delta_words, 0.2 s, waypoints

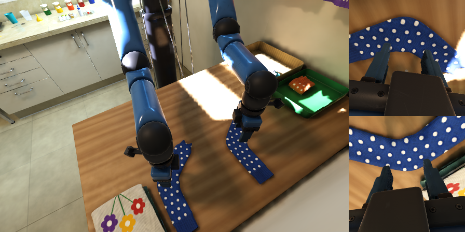R -70 526 189, 0 100 0, -3 0 -100, 54. L 204 524 337, 0 100 0, 3 0 100, 54. Base. Camera 601, -7 77 63, 100 8 0

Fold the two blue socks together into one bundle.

R down 16 tipaway 0 L down 16 B500500500
